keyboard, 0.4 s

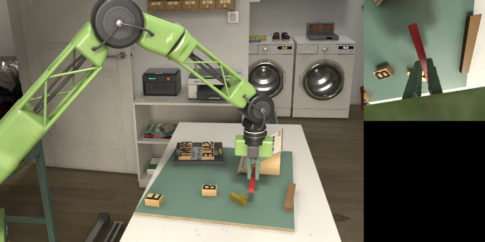R 202 593 1125, 0 100 0, 97 0 -23, 13. Base. Camera 651, -1 33 94, 100 3 0

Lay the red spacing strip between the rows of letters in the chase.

> a48 r1 w87 q3 x4
